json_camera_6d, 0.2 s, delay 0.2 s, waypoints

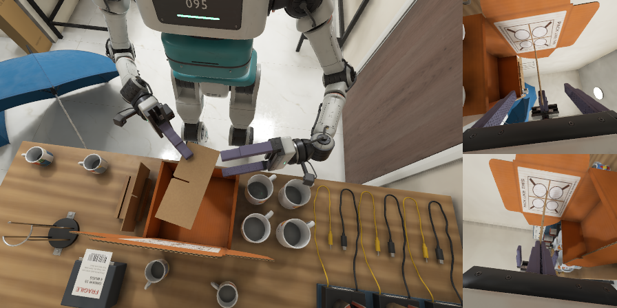R -115 2 596, 65 71 -26, -2 35 94, 2. L -13 28 588, -98 18 -9, 2 -35 -93, 128. Base. Camera 1559, 2 -35 -94
{"right": {"position": [-0.115, 0.002, 0.596], "rotation": [-0.760, 0.604, -0.241, -0.017, 0.353, 0.936], "gripper": 0.002}, "left": {"position": [-0.013, 0.028, 0.588], "rotation": [0.202, 0.917, -0.344, 0.018, -0.354, -0.935], "gripper": 0.128}, "base": [0.000, 0.000, 0.000]}

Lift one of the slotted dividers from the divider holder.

{"right": {"position": [-0.115, 0.002, 0.596], "rotation": [-0.759, 0.604, -0.241, -0.017, 0.353, 0.936], "gripper": 0.000}, "left": {"position": [-0.034, 0.032, 0.587], "rotation": [0.206, 0.919, -0.336, 0.024, -0.348, -0.937], "gripper": 0.128}, "base": [0.000, 0.000, -0.001]}
